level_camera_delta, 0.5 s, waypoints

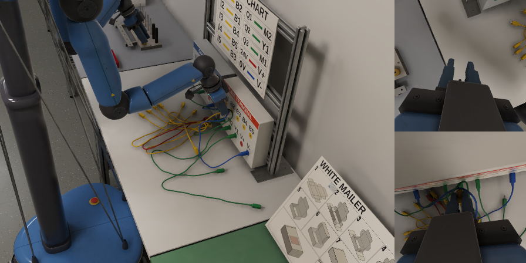R 145 1023 1337, 37 92 16, 38 1 -92, 11. L -180 1006 1807, 49 87 -8, -15 0 -99, 26. Base. Camera 1182, 3 65 76, 100 -5 0

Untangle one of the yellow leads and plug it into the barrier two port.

R512499505500500500489 L500500500 B500500500
